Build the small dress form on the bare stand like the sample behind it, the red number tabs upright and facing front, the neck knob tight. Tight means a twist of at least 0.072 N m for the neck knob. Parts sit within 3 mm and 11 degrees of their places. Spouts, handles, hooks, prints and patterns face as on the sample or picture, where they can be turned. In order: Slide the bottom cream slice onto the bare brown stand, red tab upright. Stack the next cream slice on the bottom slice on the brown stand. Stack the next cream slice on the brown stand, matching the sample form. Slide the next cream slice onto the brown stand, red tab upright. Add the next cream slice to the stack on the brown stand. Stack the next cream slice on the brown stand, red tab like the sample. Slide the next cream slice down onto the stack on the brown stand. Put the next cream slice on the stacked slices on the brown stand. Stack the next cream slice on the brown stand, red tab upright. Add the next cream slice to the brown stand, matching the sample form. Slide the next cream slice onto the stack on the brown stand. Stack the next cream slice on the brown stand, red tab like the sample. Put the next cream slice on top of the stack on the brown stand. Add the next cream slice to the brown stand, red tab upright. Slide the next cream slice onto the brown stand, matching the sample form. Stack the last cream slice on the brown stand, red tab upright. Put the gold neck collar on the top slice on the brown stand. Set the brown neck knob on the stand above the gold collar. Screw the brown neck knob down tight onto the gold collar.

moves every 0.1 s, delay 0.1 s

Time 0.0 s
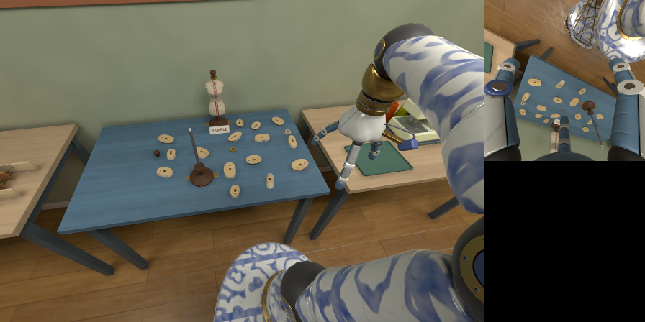C549 R562590330500600500401500485142t500418647i571541647m429541647e545528251

hold
R500497500
R500490500e500491500
R500482500e500482500
R500478500e500478500
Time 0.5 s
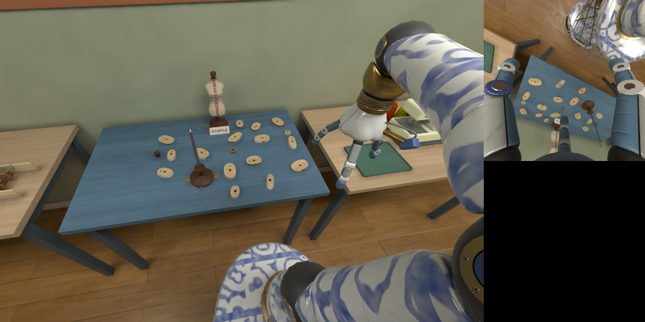C549 R562589330500600500401500485142t500418647i571541647m429541647e545528251

R500478500e500479500
R500481500e500479500
R500489500e500485500
hold
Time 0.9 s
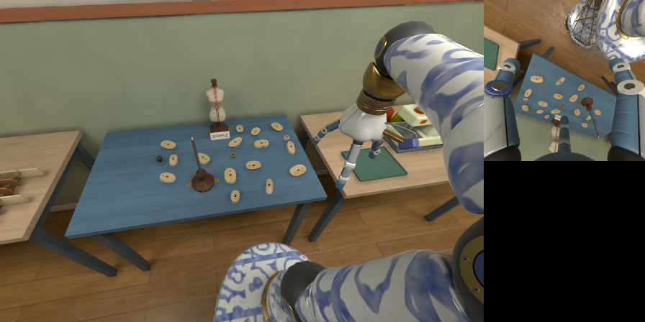C549 R562590330500600500401500485142t500418647i571541647m429541647e545528251

hold
hold
hold
R490505507500501500500t500503500i498499500m502499500
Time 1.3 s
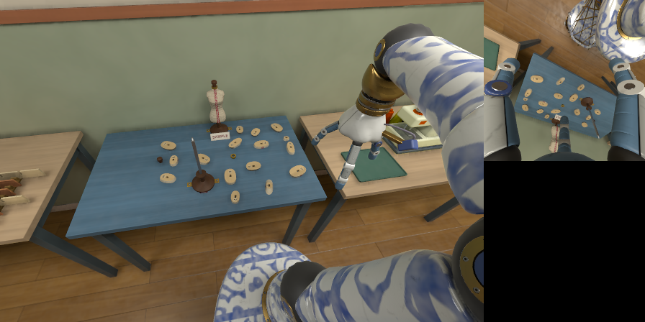C549 R562590330500600500401500485142t500418647i571541647m429541647e545528251

R478512514500502500500t500508500i493496500m507496500
R469520519500503500500t500512500i490494500m510494500
R464526521500504500500t500511500i491495500m509495500
R462528521500505500500t500508500i491495500m509495500
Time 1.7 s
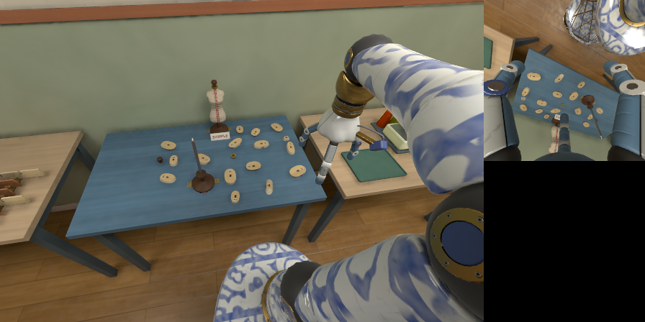C549 R549598338500600499401500490125t500430647i561535647m439535647e541527258

R460527523501505500500t500506500i491495500m509495500
R461526522501504501500t500505500i491495500m509495500
R462525521501504501500t500505500i491495500m509495500
R469522518501503501500t500506500i491495500m509495500
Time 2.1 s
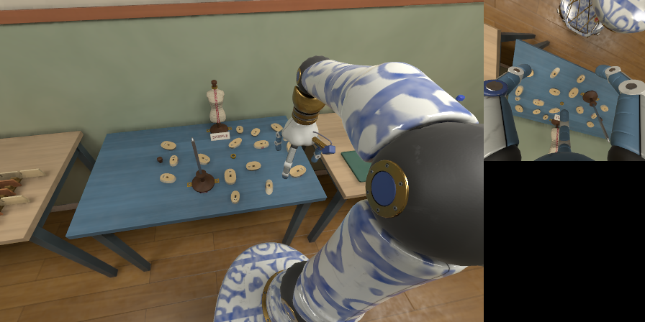C549 R532610347500600499400500496105t500437647i551530647m449530647e533527269

R478517513501503501500t500507500i491495500m509495500
R489508506t500508500i497498500m503498500
R497502502t500508500i497498500m503498500
R500500500500500500500t500501500i499499500m501499500
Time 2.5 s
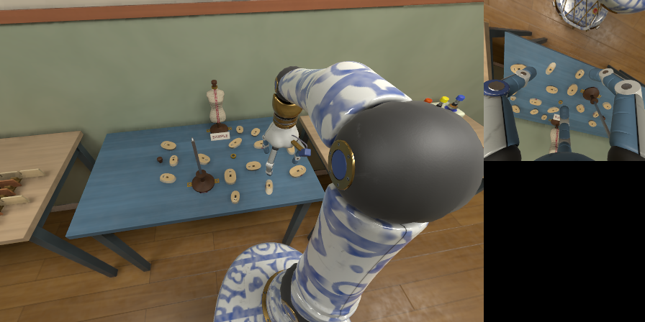C549 R526615351500600500400500499088t500446647i544526647m456526647e530527274

Rt500503500i489494499m511494499
Rt500499500i499499500m501499500
Rt500504500
Rt500504500i504502500
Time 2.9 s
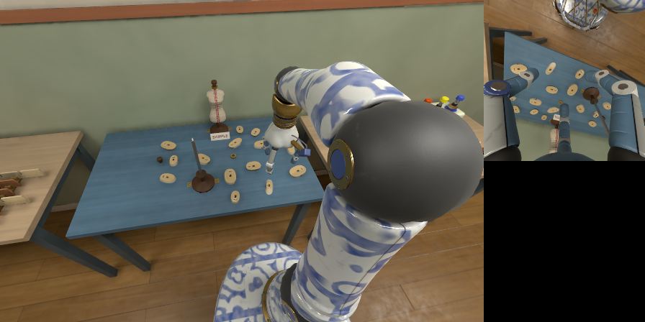C549 R526615351500600500400500499081t500447647i540523647m460523647e530527274

B504502500
B510506500
B517511500
B524516500
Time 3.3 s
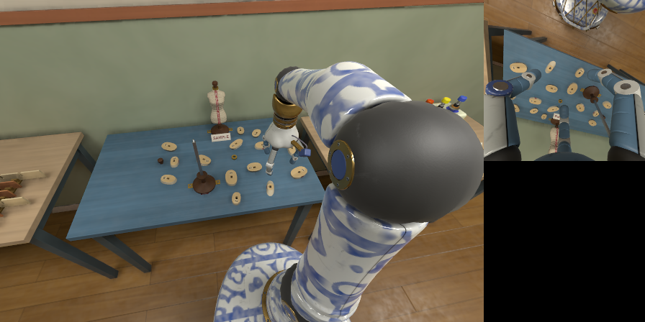C549 R526615351500600500400500499082t500451647i542524647m458524647e529527274

B530520499
B535523499
B539524499
B542526500
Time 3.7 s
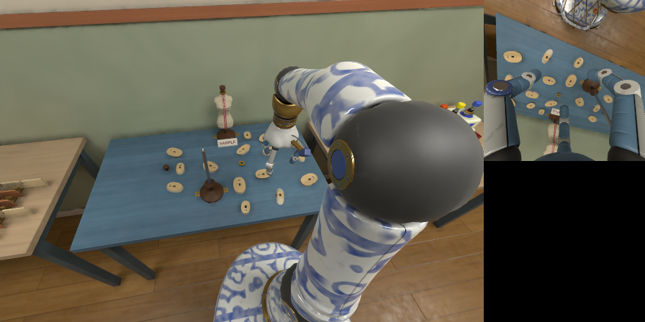C549 R526615351500600500400500499082t500451647i542524647m458524647e530527274

B544528500
B544529499
B544528499
B542527499
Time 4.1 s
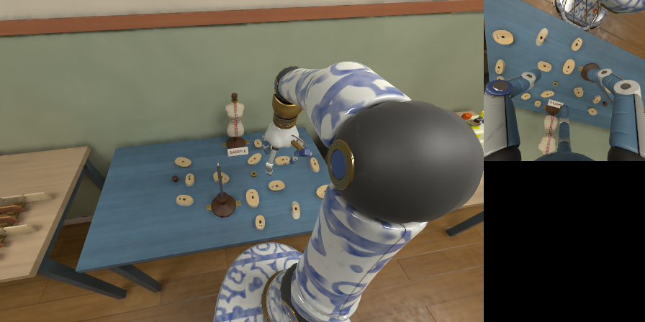C549 R526615351500600500400500499082t500451647i542524647m458524647e530527273

B539525500
B536523500
B531519500
B524516499
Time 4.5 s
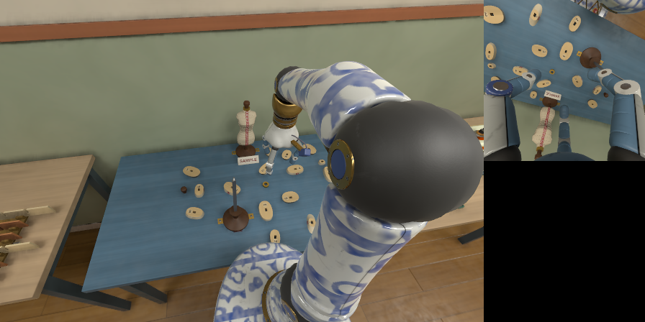C549 R526615351500600500400500499082t500451647i542524647m458524647e530527273

B517511499
B511507500
hold
hold
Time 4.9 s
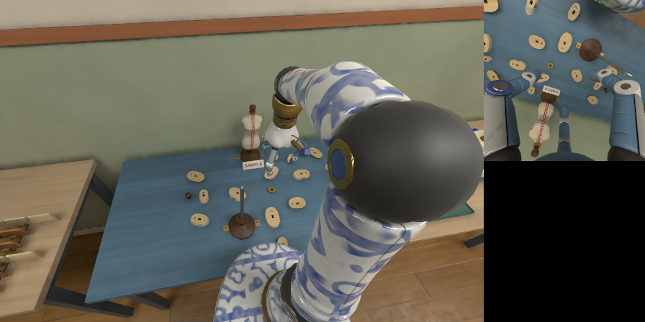C549 R526615351500600500400500499082t500451647i542524647m458524647e530527273

hold
hold
R498502502
R489510508500502500500
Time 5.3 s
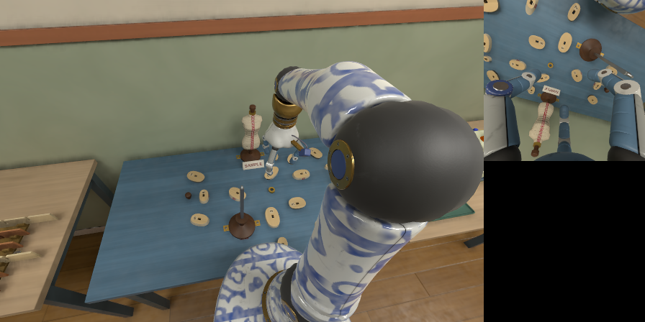C549 R526615351500600500400500499082t500451647i542524647m458524647e529527274

R479519517500504500500
R472528524500505500500
R469533527500505500500
R466534527501505500500
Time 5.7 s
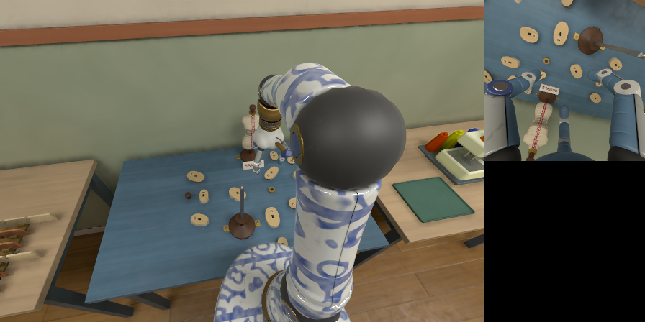C549 R515626361500600499400500506082t500451647i542524647m458524647e520531287

R464534527501506500500
R462532525501506501500
R461531524501506501500
R459530523501506501500
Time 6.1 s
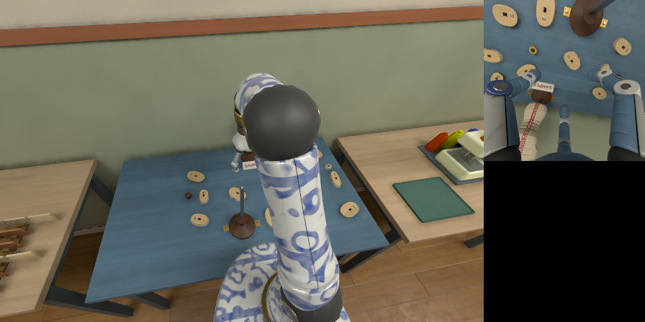C549 R499640372500600499401501514082t500451647i542524647m458524647e508539301

R457530522501506500500
R457529521501506500500
R456529519501506501500e471531520
R456529518501505501500
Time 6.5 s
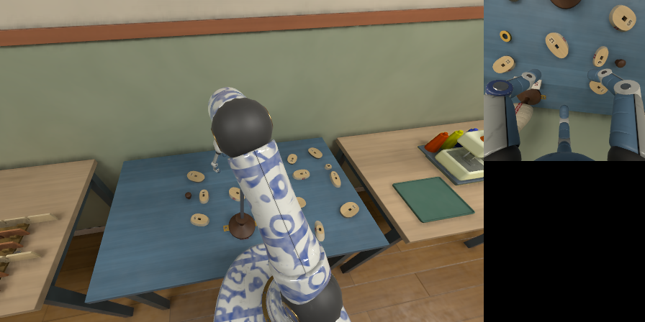C549 R480653381501600499403501524082t500451647i542524647m458524647e495552311

R456530517501505501500
R456531516501506501500
R455532515500506501500
R457534513500506501500
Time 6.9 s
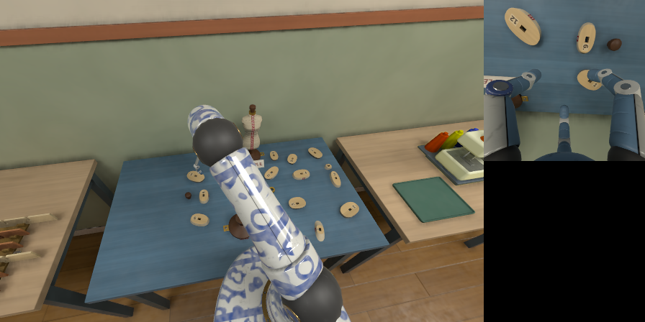C549 R461667388501600499405501531082t500451647i542524647m458524647e485569319

R462535512501506501500
R472532509501504501500
R482526505501502501500
R492514502501501501500
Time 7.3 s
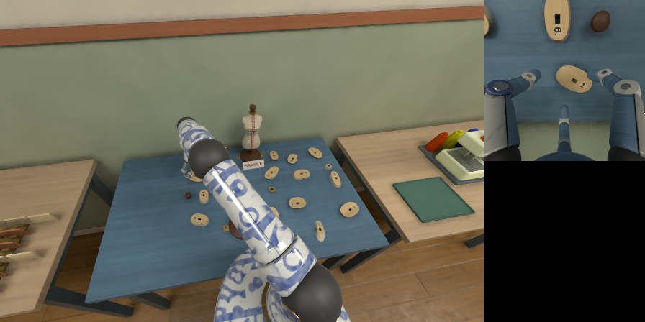C549 R448681392501600499407501537082t500451647i542524647m458524647e480586324

R497504500
hold
hold
hold
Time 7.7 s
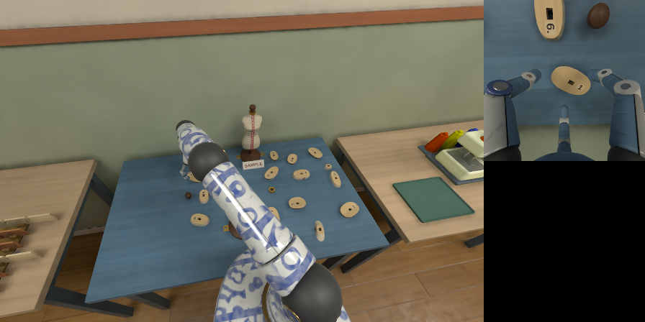C549 R448682392500600500407500538082t500451647i542524647m458524647e479587324

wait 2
Rt500485500i498499500m502499500
Rt500486500
Rt500477497
Rt500477494
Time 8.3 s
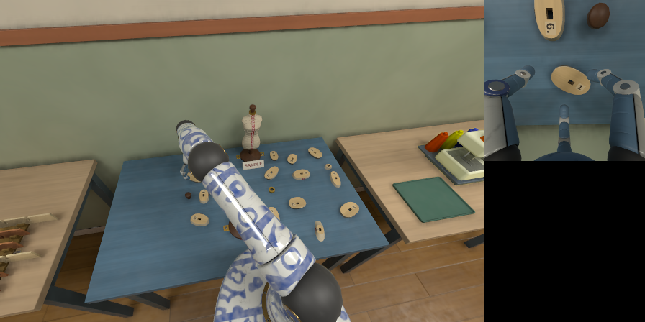C549 R448682392500600500407500538090t500436647i541523647m459523647e479587324

Rt500477493
Rt500483494
Rt500488496
Rt500491497
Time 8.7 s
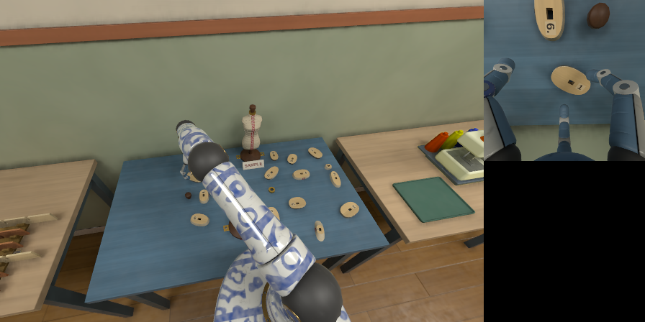C549 R448682392500600500407500538106t500411639i541523647m459523647e479587324

Rt500493498
Rt500493498
Rt500493497
Rt500493497
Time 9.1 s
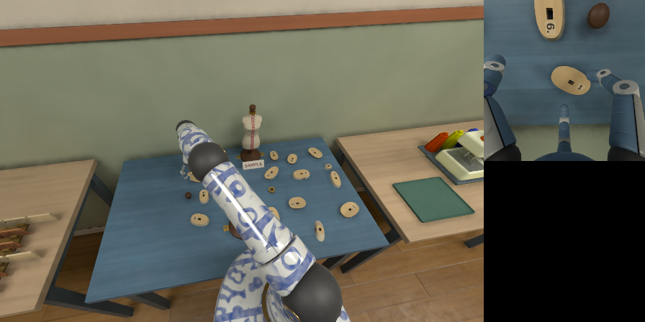C549 R448682392500600500407500538112t500402636i541523647m459523647e479587324

R500502500t500493496
R501512500500502500500t500493496
R503522500500503500500t500493495
R502521500t500494496
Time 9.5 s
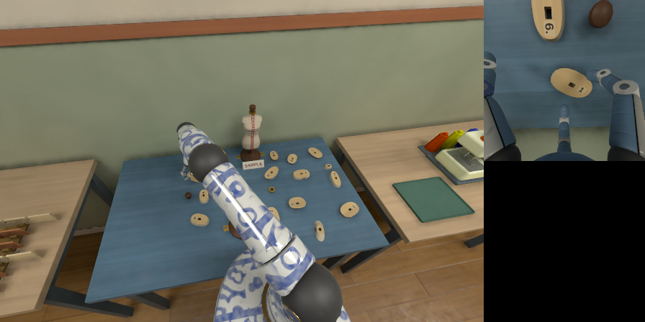C549 R448687392500600500408500540118t500393631i541523647m459523647e479590325

R501516500t500494495
R500508500t500495496
Rt500496496
R500500500t500498498
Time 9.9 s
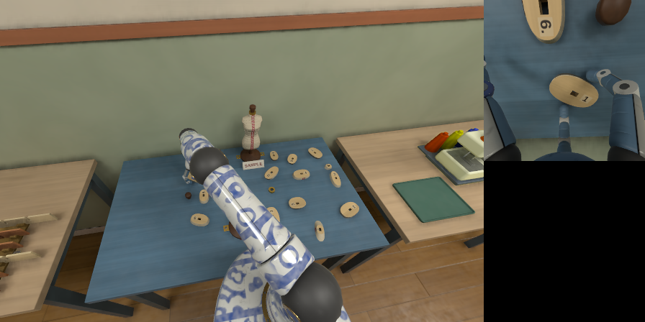C549 R448691392500600500408500540123t500386626i541523647m459523647e479592326

hold
Rt500501501i492495500m508496500
Rt500501500i493496502m508496502
Ri491495501m510495501
Ri490495501m510494501
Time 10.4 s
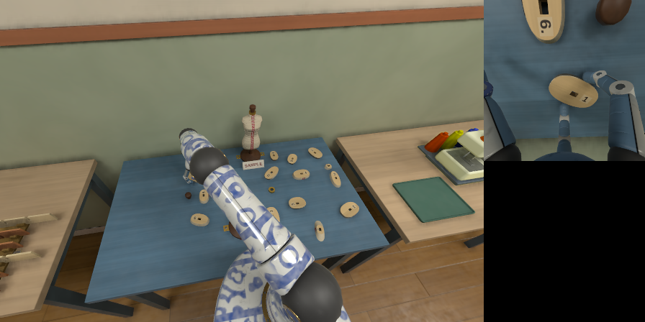C549 R448691392500600500408500540113t500387626i535520648m465520648e479592326

Rt500502501i489494500m512493499
Ri488495499
Ri489497499m511497498
Rm511499498
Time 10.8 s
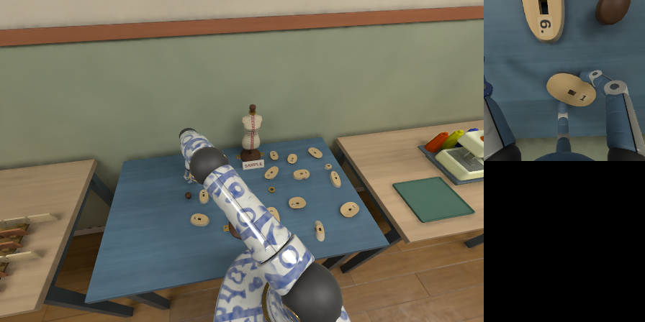C549 R448691392500600500408500540108t500389627i534517649m467516649e479592326

Rm511500498
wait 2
R503491498500502500500
R505481496500505500500
R507474493500511500500e496477489
R509474492500516499500e497476487
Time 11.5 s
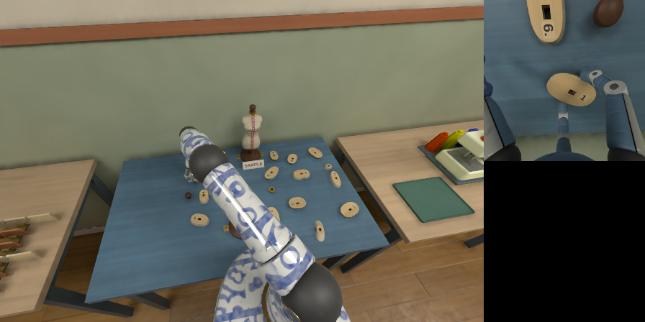C549 R450686391499600500411500545109t500389627i534517650m467516649e479585323

R509474490500518499500e499474487
R511474490500518500500e501474488
R511474490499518500500e502476487
R511475490499518500500
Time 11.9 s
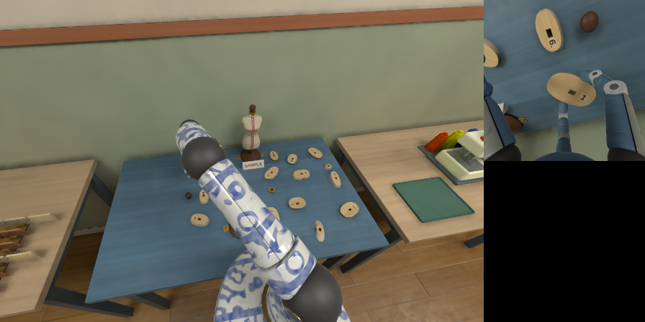C549 R454675387499600500426499568109t500389627i534517650m467516649e479574317

R511475489500517499500
R511475489500517499500
R511475490500518500500
R511475490499518500500
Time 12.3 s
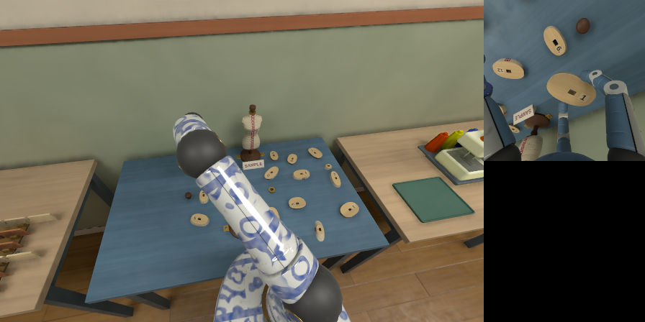C549 R459664382500600500447500585109t500389627i534517650m467516649e481564311

R511475490499518499500
R511475490500518499500
R511475489500518500500
R512474490500518500500
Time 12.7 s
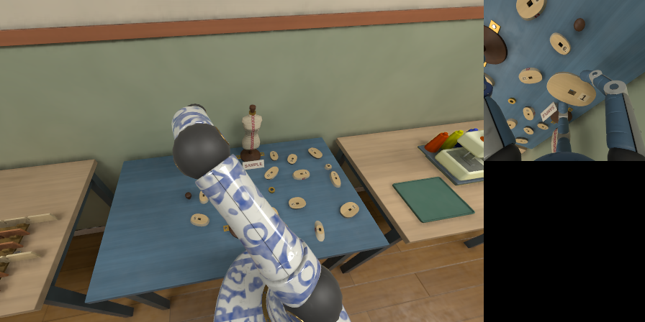C549 R464653378500600500473500596109t500389627i534517650m467516649e483556304

R511474490499518499500
R510475490499517499500
R510475490500517500500e503488484
R511474490500518500500
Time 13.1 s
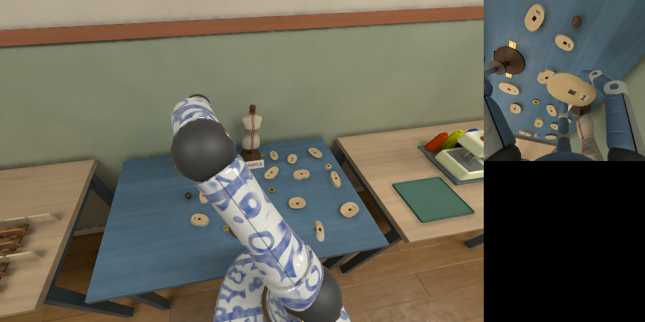C549 R468642373500600500499500600109t500389627i534517650m467516649e485549297

R510474491500518499500
R510474492500518499500
R510474491499518500500
R510474490499518500500
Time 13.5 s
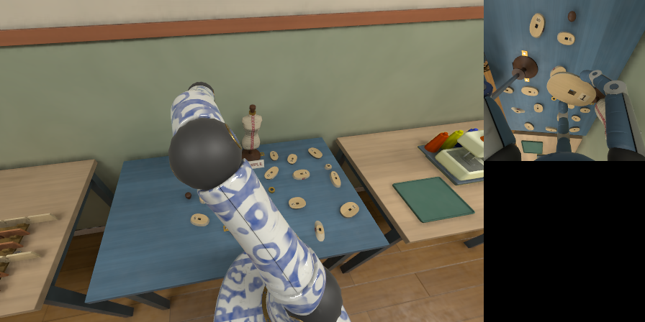C549 R473630369500600500527500596109t500389627i534517650m467516649e488544291

R510474491500518499500
R509474492500518499500
R509475491500517500500
R510476491500517500500
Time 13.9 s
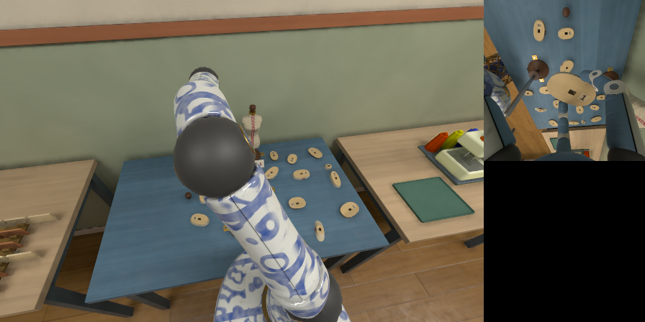C549 R477619365500600500552500585109t500389627i534517650m467516649e493539285

R509480492499514500500
R507487494499510499500
R504493497500505499500
hold
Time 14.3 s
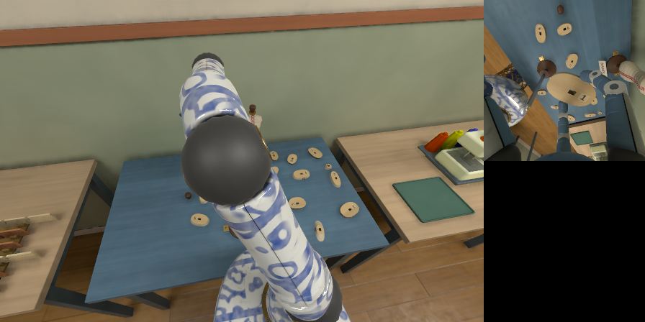C549 R481611362500600500567500574109t500389627i534517650m467516649e495537282

hold
hold
B496499500
B484496500
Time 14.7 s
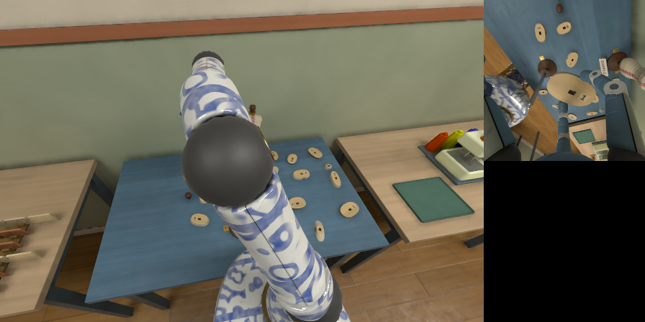C549 R481611362501600500568500574109t500389627i534517650m467516649e495537282

B469492500
B457489500
B453487500
B458488500
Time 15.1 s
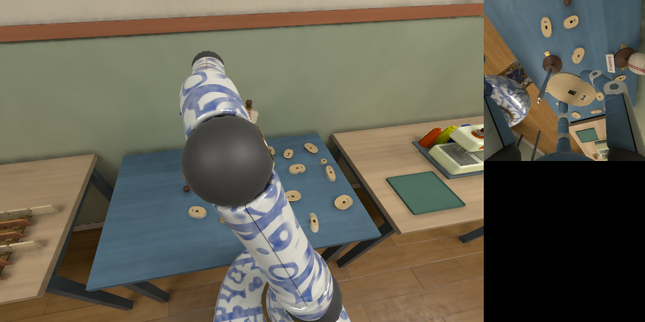C549 R481611362501600500568500574109t500389627i534517650m467516649e496537280

B469492500
B485497500
hold
hold
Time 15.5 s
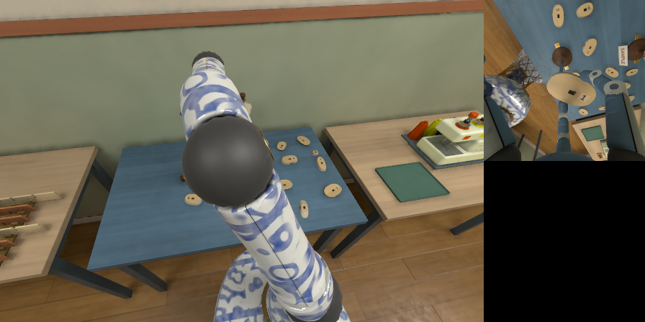C549 R481611362501600500567499574109t500389627i534517650m467516649e495537283

hold
hold
hold
hold
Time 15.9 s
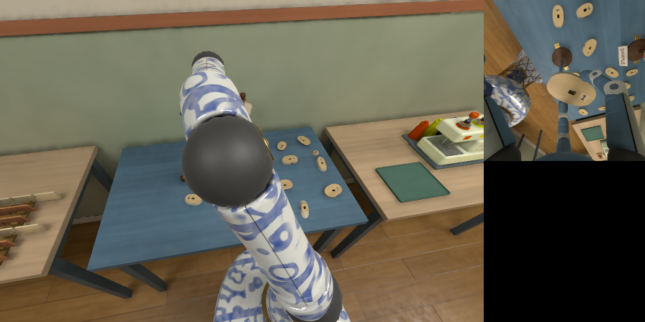C549 R481611362501600500567500574109t500389627i534517650m467516649e495537282

R503499497500505500500
R506499495500510500500
R508500494500514500500
R508501493500516500500
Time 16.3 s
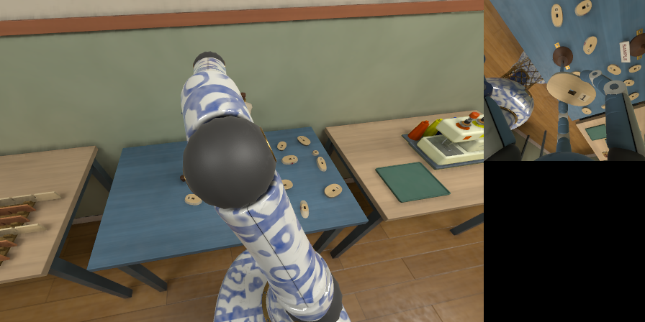C549 R482611360501600500575500567109t500389627i534517650m467516649e496536281

R509502492500517500500
R509502492500516500500
R509502492500516500500
R509501492500517499500
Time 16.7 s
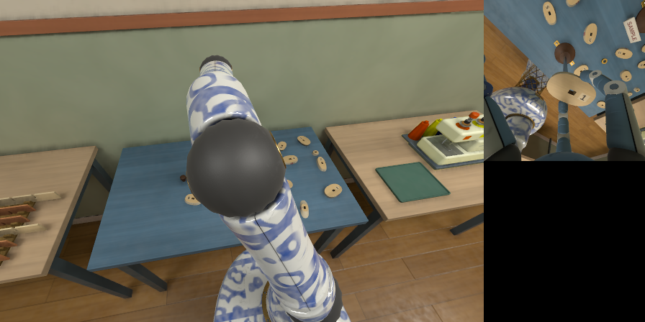C549 R486612357500600500589500546109t500389627i534517650m467516649e498535277

R509500492500517499500
R508500492500515500500
R509500492500511500500e503497492
R508501492500507500500
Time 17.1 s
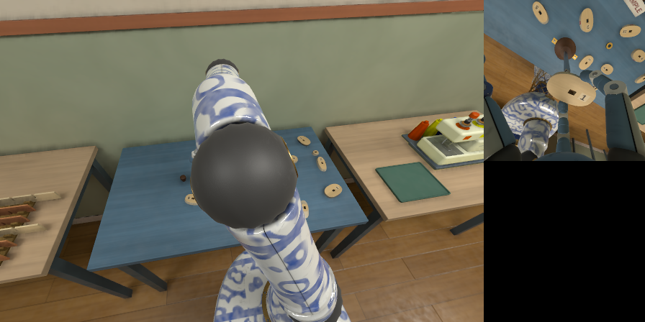C549 R490612353500600500597500523109t500389627i534517650m467516649e500533274

R504501494
R502500498
hold
hold
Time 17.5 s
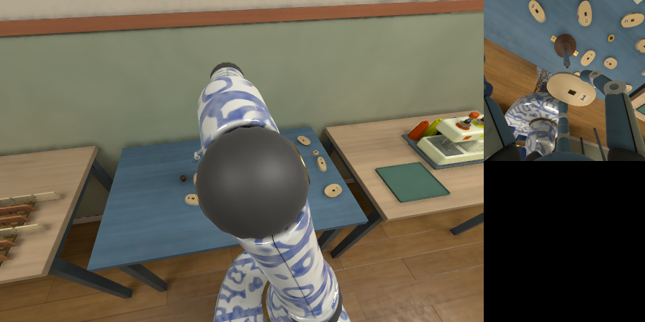C549 R492613352500600500598500519109t500389627i534517650m467516649e501533273

hold
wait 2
R492501505500501499500
R485502511499501499500
R484505512
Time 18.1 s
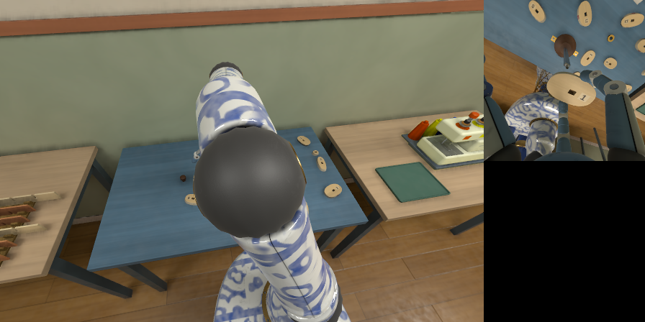C549 R489613353501600500598499519109t500389627i534517650m467516649e496535275

R488506509500501500500
R493507505
R497508502500500500500
R499508501
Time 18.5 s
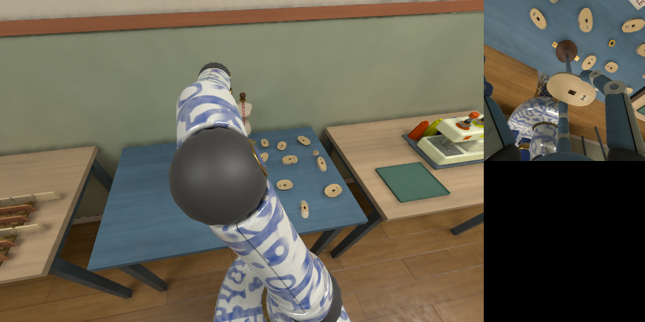C549 R485616356502600499598498518109t500389627i534517650m467516649e492538278

R500507500
R500507500
R500506500
hold
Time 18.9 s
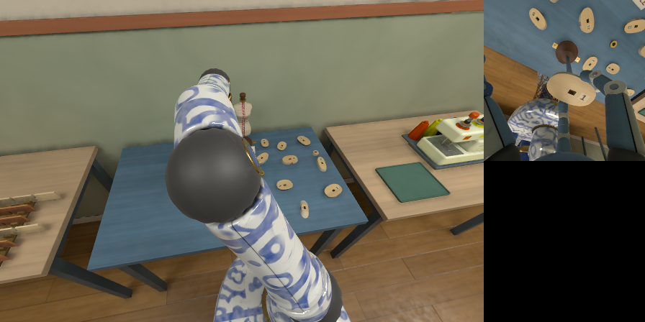C549 R485619357502600499598498518109t500389627i534517650m467516649e491538278

hold
R501500500
hold
R500501500
